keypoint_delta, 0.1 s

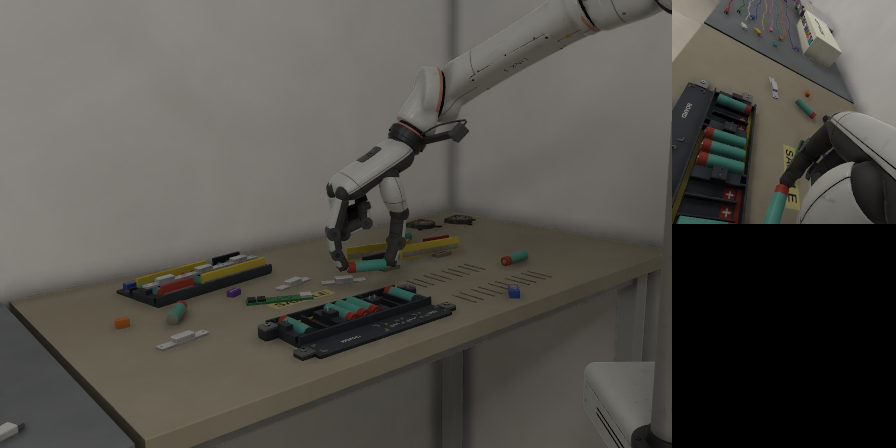R 38 282 1055, -1 100 -1, -96 -2 -28, 39, tips 21 24 177, 21 105 178, 9 64 89, -15 61 80, -31 59 72. Base. Camera 1149, -1 21 98, 100 3 0

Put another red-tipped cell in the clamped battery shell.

R505500491487499490513500512t500512499i501489498m500499500r500501500l501500500 B500500500
